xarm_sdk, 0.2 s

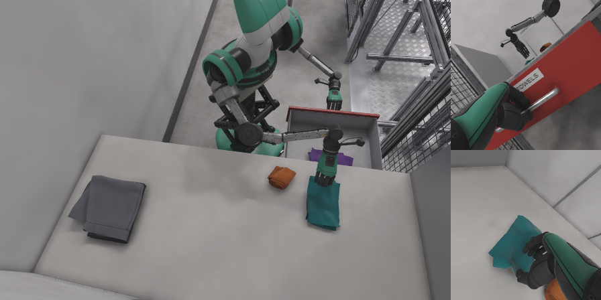R 637 -163 908, 0 1 -100, 58 -82 0, 38, tips 15 23 124, 21 75 125, 4 76 125, -12 76 121, -28 78 109. L 394 281 722, 37 -52 -77, -44 63 -64, 0, tips 17 -40 123, 23 -53 125, 6 -52 125, -12 -56 121, -27 -55 109. Base. Camera 709 -722 1950, -40 29 -87, 68 72 -8
right.set_servo_cartesian([636.6, -163.0, 907.9, -179.9, -0.4, 35.4])
right.set_gripper_position(338)
right.move_thumb(15.2, 22.7, 123.9)
right.move_index(20.9, 75.2, 125.1)
right.move_middle(3.8, 76.4, 125.0)
right.move_ring(-12.5, 76.4, 121.4)
right.move_little(-27.8, 78.5, 109.2)
left.set_servo_cartesian([394.4, 281.3, 721.8, -140.2, 0.0, -144.8])
left.set_gripper_position(0)
left.move_thumb(16.6, -39.8, 123.5)
left.move_index(22.8, -53.1, 124.6)
left.move_middle(5.7, -51.7, 124.6)
left.move_ring(-12.3, -55.6, 121.4)
left.move_little(-27.3, -55.2, 109.4)
base.move(0.0, 0.0, 0.0)

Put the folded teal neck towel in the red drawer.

right.set_servo_cartesian([634.8, -158.3, 890.9, -179.2, -0.3, 35.4])
right.set_gripper_position(330)
right.move_thumb(15.3, 20.2, 124.1)
right.move_middle(3.8, 76.0, 125.0)
right.move_ring(-12.5, 75.8, 121.3)
right.move_little(-27.7, 78.0, 109.2)
left.set_servo_cartesian([395.4, 282.9, 724.6, -140.1, -0.6, -144.6])
left.set_gripper_position(1)
left.move_thumb(20.3, -74.4, 103.7)
left.move_index(19.3, -35.2, 115.5)
left.move_middle(4.7, -42.9, 119.5)
left.move_ring(-11.8, -52.1, 119.8)
left.move_little(-27.5, -51.6, 108.5)
base.move(0.0, 0.1, 0.0)
